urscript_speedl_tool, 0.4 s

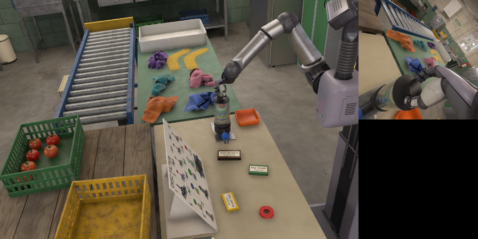R 116 873 1465, 0 100 0, -42 0 91, 44, tips 13 11 105, 20 68 106, 5 67 105, -9 34 55. Base. Camera 1093, -6 56 83, 99 10 0

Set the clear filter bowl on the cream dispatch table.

speedl(in_tool([0.002, -0.002, -0.001, 0.00, 0.00, 0.69]), a=5)
rq_move(149)
set_thumb([0.000, 0.013, -0.001])
set_index([0.000, -0.011, -0.001])
set_middle([0.000, -0.009, -0.001])
set_ring([0.000, 0.000, 0.000])
set_base([0.000, 0.000, 0.000])
